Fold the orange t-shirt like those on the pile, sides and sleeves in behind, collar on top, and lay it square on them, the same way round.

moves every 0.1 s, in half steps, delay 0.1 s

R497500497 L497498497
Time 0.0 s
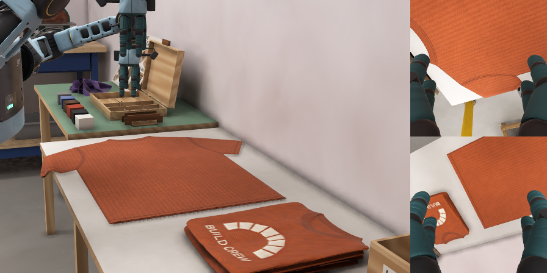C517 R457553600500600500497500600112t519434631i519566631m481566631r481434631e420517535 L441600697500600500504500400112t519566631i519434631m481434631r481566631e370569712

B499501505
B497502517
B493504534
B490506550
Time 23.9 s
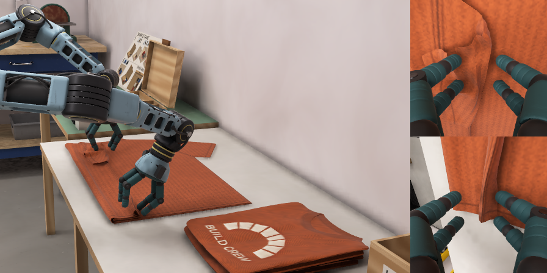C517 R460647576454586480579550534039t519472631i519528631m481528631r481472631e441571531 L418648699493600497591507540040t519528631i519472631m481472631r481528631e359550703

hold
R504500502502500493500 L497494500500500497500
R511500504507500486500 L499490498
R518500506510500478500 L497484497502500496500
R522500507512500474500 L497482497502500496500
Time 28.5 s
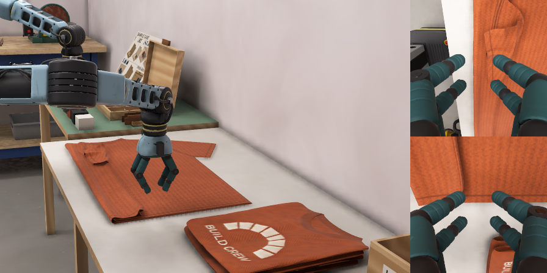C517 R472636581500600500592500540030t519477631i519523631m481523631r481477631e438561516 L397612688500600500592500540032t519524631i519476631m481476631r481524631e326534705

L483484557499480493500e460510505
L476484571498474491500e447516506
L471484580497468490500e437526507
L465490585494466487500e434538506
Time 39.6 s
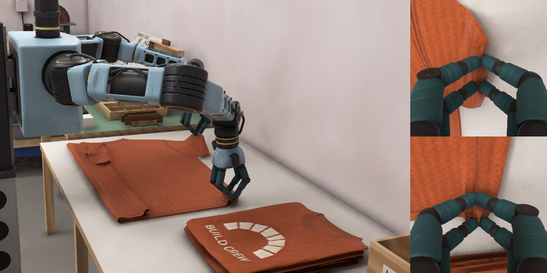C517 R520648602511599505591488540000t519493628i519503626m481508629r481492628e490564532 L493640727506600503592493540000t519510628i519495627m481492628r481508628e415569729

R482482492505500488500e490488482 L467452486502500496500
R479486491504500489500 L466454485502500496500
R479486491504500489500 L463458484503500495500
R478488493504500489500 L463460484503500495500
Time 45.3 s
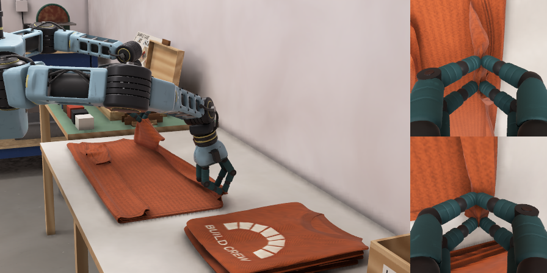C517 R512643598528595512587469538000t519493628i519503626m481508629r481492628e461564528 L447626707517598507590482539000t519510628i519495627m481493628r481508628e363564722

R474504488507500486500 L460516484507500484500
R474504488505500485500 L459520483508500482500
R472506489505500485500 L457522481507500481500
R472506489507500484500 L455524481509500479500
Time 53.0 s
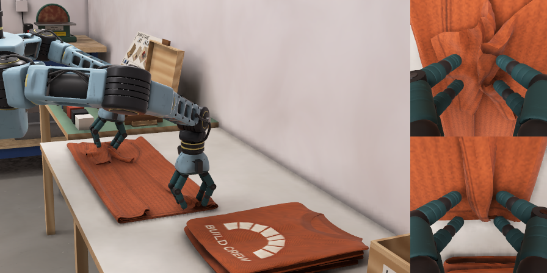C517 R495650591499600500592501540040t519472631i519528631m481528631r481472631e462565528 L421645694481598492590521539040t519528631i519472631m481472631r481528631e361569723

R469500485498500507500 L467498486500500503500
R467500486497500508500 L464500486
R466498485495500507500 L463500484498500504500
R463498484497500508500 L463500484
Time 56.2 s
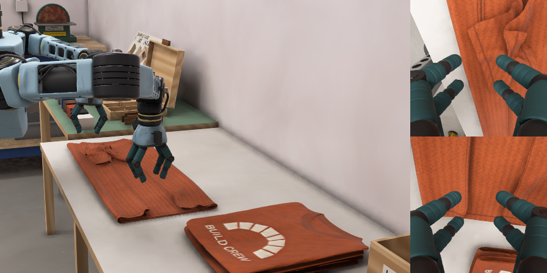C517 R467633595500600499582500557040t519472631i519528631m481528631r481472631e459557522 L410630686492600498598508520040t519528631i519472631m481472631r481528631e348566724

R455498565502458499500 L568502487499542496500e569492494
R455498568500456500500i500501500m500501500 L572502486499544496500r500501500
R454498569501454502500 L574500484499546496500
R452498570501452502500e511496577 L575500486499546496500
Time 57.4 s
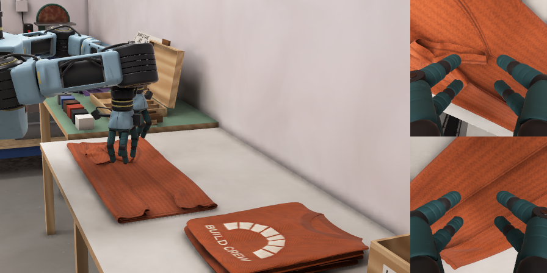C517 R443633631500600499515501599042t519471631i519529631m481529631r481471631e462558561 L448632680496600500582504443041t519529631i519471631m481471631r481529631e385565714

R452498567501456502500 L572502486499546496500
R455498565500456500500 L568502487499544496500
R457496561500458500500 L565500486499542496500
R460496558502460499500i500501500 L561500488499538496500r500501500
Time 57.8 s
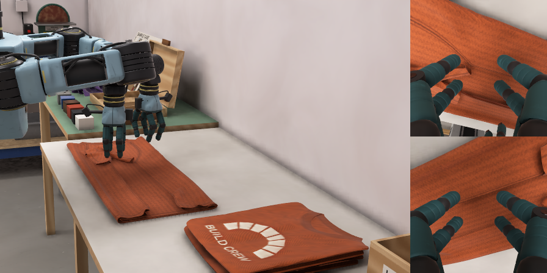C517 R437633641500600499493501600042t519471631i519529631m481529631r481471631e459558570 L459632678497600500567502426043t519530631i519471631m481471631r481529631e391566709

R461498552503464500500 L558500487499536496500
R465498548503468500500 L553500488499532496500
R470498542503472500500 L546500489500530497500
R474498538500474500500 L539500490500526497500
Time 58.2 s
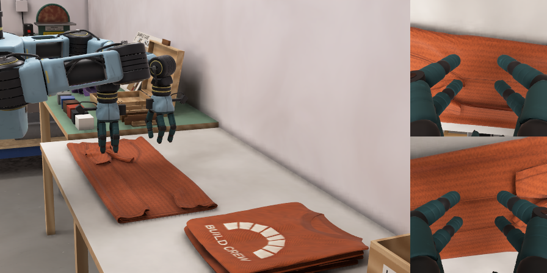C517 R430632651500600500470500595043t519471631i519530631m481530631r481471631e454561582 L470632676499600500548500412043t519530631i519471631m481471631r481530631e400567701

R481498524 L526500493
hold
hold
L500498497
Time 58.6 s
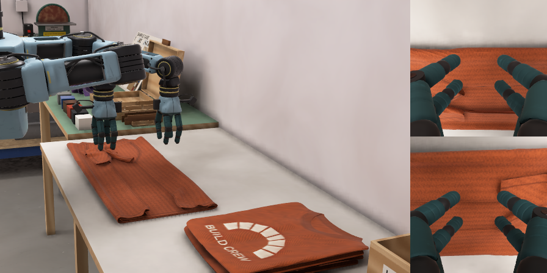C517 R427632655500600499461501592043t519471631i519530631m481530631r481471631e452561585 L474632675500600500540500408043t519530631i519471631m481471631r481530631e402568699

hold
hold
B500503500
B499510500
B497522500
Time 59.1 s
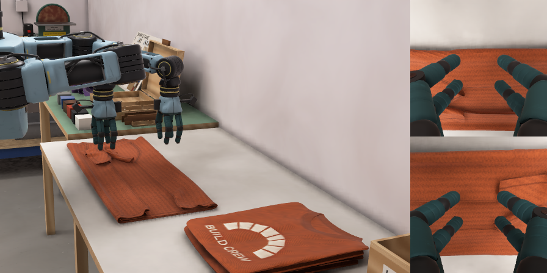C517 R427632656500600500461500592043t519471631i519530631m481530631r481471631e452561586 L474632676500600500540500408043t519530631i519471631m481471631r481530631e401568700

B496534500
B495544500
B494551500
B493557500
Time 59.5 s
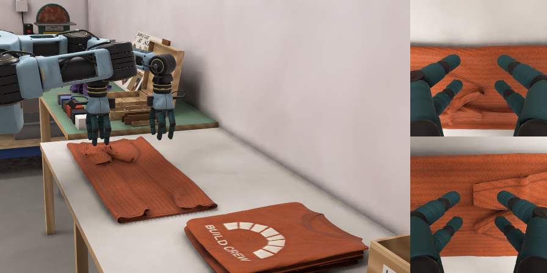C517 R418632671500600500461500592043t519471631i519530631m481530631r481471631e443561601 L465632692500600500540500408043t519530631i519471631m481471631r481530631e392568715

R499500498 B493560500
B493561500
B494560500
B494556500
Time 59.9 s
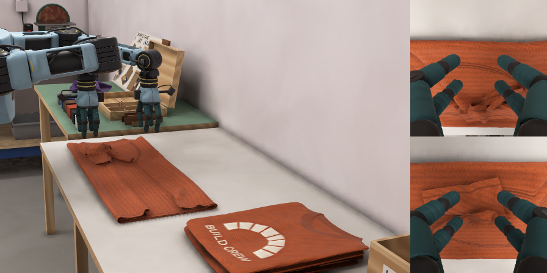C517 R405632694500600499461501592043t519471631i519530631m481530631r481471631e430561624 L452632714500600500540500408043t519530631i519471631m481471631r481530631e380568737

B494549500
B495541500
B497531500
B498520500
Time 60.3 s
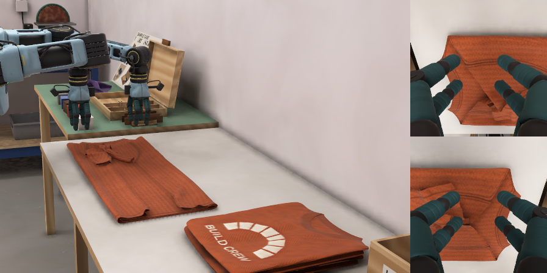C517 R396632710500600499461501592043t519471631i519530631m481530631r481471631e421561639 L443632730500600500540500408043t519530631i519471631m481471631r481530631e371568753

hold
hold
hold
R499508498 L497508497 B500501500
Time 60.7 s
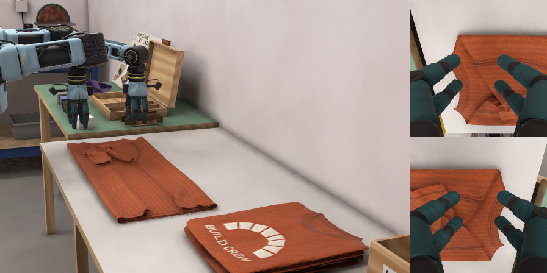C517 R395632711500600500461500592043t519471631i519530631m481530631r481471631e420561641 L443632731500600500540500408043t519530631i519471631m481471631r481530631e370568755

R497520503 L495520504
R497534505 L494532505
R498540501 L494540502
R500546497 L497546497
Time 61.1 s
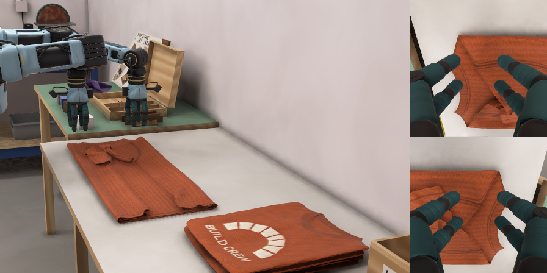C517 R395637712500600499461501592043t519471631i519530631m481530631r481471631e420564642 L442637732500600500540500408043t519530631i519471631m481471631r481530631e370570755

R497548497 L497548497
R497548500503500500500 L496548498
R498546501 L494546500
R500540500 L494542500
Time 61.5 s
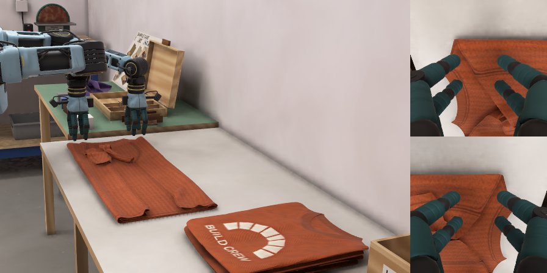C517 R395645712500600500461500592043t519471631i519530631m481530631r481471631e419568643 L441645732500600500540500408043t519530631i519471631m481471631r481530631e370573755

R499536498 L494536500
R499530498 L497528500
R499524498 L497524500
R499520498 L499518498
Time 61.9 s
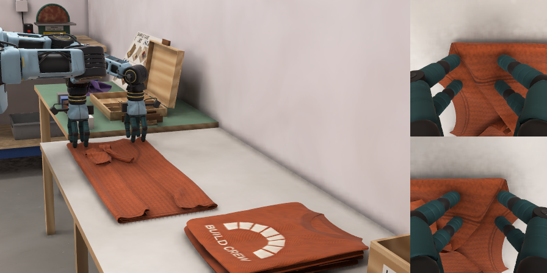C517 R395650712500600500461500592043t519471631i519530631m481530631r481471631e419571643 L441650732500600500540500408043t519530631i519471631m481471631r481530631e370576754

R499514498e497500503 L499514498
R499512498e497498503 L499512498
R499510498e498504501 L497510497
Rt500499500r500499500e498506501
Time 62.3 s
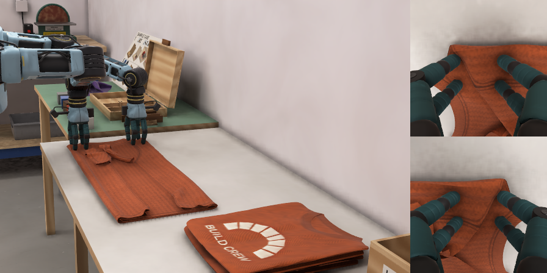C517 R395652712500600500461500592043t519471631i519530631m481530631r481471631e418571644 L441652732500600500540500408043t519530631i519471631m481471631r481530631e370577754

hold
Lr500501501
Lt500501501
Rr500499501
Lm500499500
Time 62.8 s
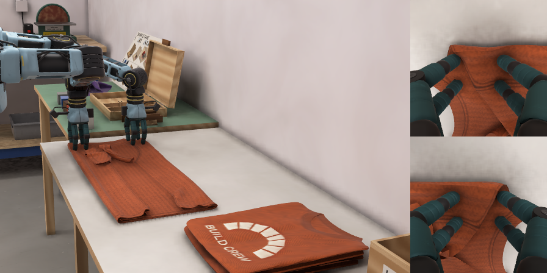C517 R395652712500600500461501592043t518470631i519530631m481530631r481470631e418571645 L441652732501600499540499408042t519529631i519471631m481470631r481529631e370577754

Rt500499501 Lr500502501
R500508497 L499508498t500502500
R500510497t500502500i500496500m500495499r500504500 Lt500498500i500503500m500504500r500497500
Rt500508499i500488498m500487498r500512498 L499510498t500494499i500509499m500509499r500491499
Rt500512497i500481495m500481495r500519495 Lt500491498i500514497m500514497r500486497
Ri500485496r500516496 Lt500491498
Rt500508499m500491498r500511498 L497508503t500492499i500509498m500510498r500489498
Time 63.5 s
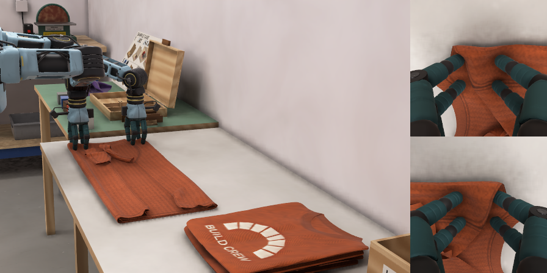C517 R395652712500600499461501592023t518479629i519517629m481517629r481481629e418572644 L441652732500600499540499408027t519523630i519480630m481479630r481521630e370577753

Rt500503501i500498501m500498501r500503501 Lt500496501i500503500m500504500r500496500
Rt500501501i500501501m500502501r500500501 Lt500499501i500500501m500501501r500499501
Rt500497502i500505502m500506502r500496502 Lt500502501i500496501m500496501r500503501
Rt500494502i500509502m500510502r500492502 Lt500504502i500493502m500493502r500507502
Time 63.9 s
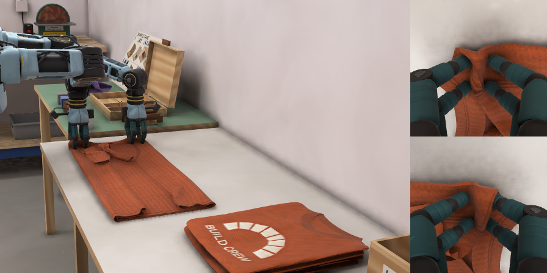C517 R395653712500600500461500592015t518482629i519514628m481513628r481486628e418572644 L441652732501600500540499408019t519519630i519484629m481484629r481516629e370577753

Rt500494502i500510503m500510503r500490503 Lt500505502i500493502m500492502r500508502
Rt500493502i500509502r500490503 Lm500493501r500508502
Rt500493502i500505501m500505501r500490503 Lt500505501m500495501r500507502
Rt500499501i500496500m500497500r500500501 Lt500502501i500501500m500498501r500504502
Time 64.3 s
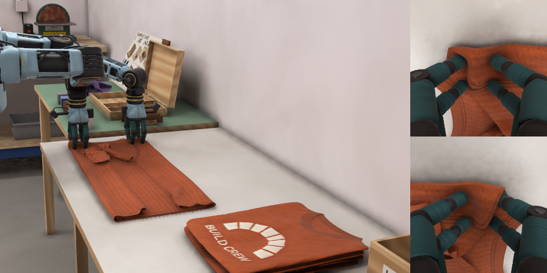C517 R395652713500600500461500592028t518479630i519523631m481522631r481481630e418572645 L441652733501600500540499408028t519522631i519477631m481477631r481521630e370577754

Rt500504500i500490498m500491498r500506499 L499508498501502502500m500501500r500502501
Rt500508499i500485496m500486496r500512497 Lt500497499i500507498m500507498r500496499
Rt500507498i500487496m500488496 Lt500493498i500511496m500512496r500490497
Rt500507498i500489496m500490496r500510497 L499508498t500489497i500518494m500519494r500483495
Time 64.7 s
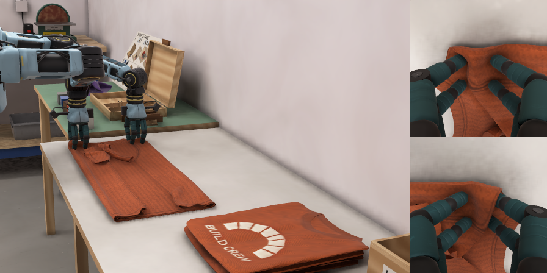C517 R395652712500600500461500592015t518483629i519514629m481513629r481487629e418572644 L441652732501600500539499408024t519520630i519480630m481479630r481520630e370577754

Rt500504500i500496499m500496499r500505499 Lt500487496i500520492m500521492r500480493
Rt500503500i500496499m500497500r500504499 Lt500484494i500523489m500523489r500477489
Ri500498500r500503500 Lt500488496i500516493m500516493r500484493
Rt500507498i500491497m500491497r500509497 Li500513494
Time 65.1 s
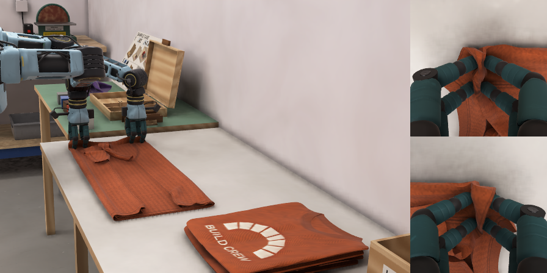C517 R395653712500600500461500592007t518486629i519510628m481509628r481490628e418572644 L441653732500600500539500408002t518512628i519493626m481491627r481509627e370577753

Rt500508498i500489496m500490496r500511496 Lt500490497i500512495m500513494r500486494
Rt500513495i500481491m500482491r500520490 Lt500486494i500518491m500519490r500480490
Rt500513494i500480489m500480489r500522488
Rt500516492i500474484m500474484r500527484 Lt500482491i500523486m500525485r500475485
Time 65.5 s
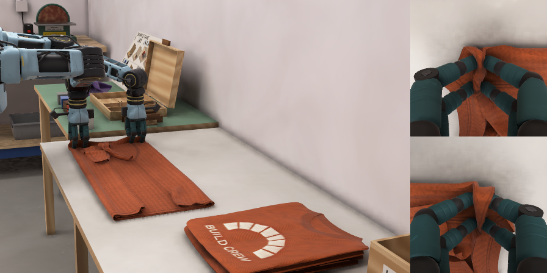C517 R395653712500600500461500592001t518490628i519508628m481508628r481491628e418572644 L441653732500600500539500408001t518511628i519494627m481491628r481508628e370577753

Rt500517491i500473483m500473483r500528482 Lt500481491i500525485m500527484r500474484
Lm500527483r500473483
Rr500529482 Li500525484
Lt501481490m500527483
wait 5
R500494494 L499494496501500502500
R502482490501500502500 L502482490
R504468486504500502500 L505468485504500502500
R504454480t500518491m500472482 L506454479
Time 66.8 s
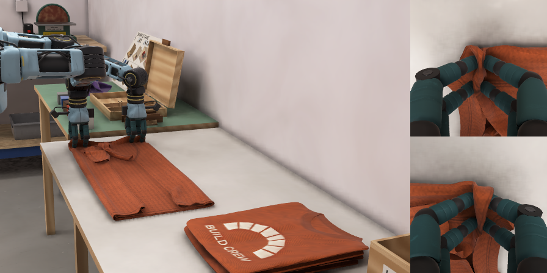C517 R395651712500600501461499592001t518490628i519507628m481508628r481492628e420571643 L442651732500600500539501408001t519511628i519494627m481492628r481508628e371576753

R506446476504500502500 L508444475506500500500
R506442471504500502500 L508440472504500502500
R510438468504498502500i500473482r500529481 L511438470505500503500
R513436465505498503500 L513434465505500503500
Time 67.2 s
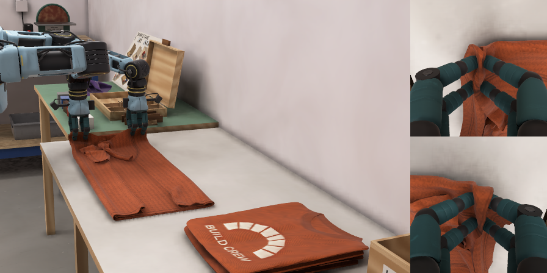C517 R396643708499600503461496592001t518490628i519508628m481508628r481492629e422567639 L443643728499600503539503408001t519511628i519494627m481492628r481508628e372573752

R513432463505500503500e523462446 L516432463507500502500
R515430459505500503500e520462446 L516430460507500502500t500481490
R515430456504500502500e517460443 L516430457
R516430454504500502500 L516428454505500503500
